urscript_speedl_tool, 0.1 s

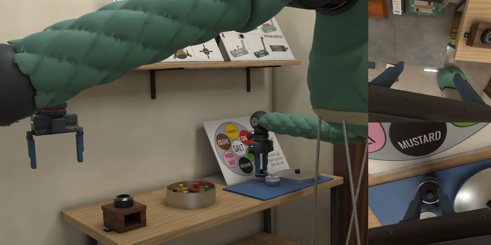R 317 416 1818, 0 100 0, 78 0 62, 34. L -341 212 1114, 0 100 0, 86 0 52, 110. Base. Camera 1295, 0 11 99, 100 4 0

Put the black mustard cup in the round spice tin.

speedl(in_tool([-0.003, 0.008, 0.005, 0.00, 0.00, 0.00]), a=5) # right
rq_move(255) # right
speedl(in_tool([0.000, 0.000, 0.000, 0.00, 0.00, 0.00]), a=5) # left
rq_move(0) # left
set_base([0.000, 0.000, 0.00])
